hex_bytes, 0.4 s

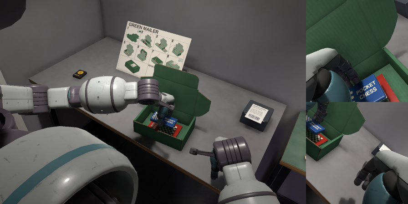R 238 760 529, 0 100 0, 36 0 93, 60, tips 21 17 153, 30 98 154, 6 98 154. L 66 811 818, 0 100 -1, -47 -1 -88, 53, tips 21 -20 153, 30 -93 155, 6 -93 155. Base. Camera 900, 1 66 75, 100 -2 0

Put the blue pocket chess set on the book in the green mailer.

8008008008008008007D080080080080080080080080080080C7EFA1F800800800AF4800800800800800800800800800800800800
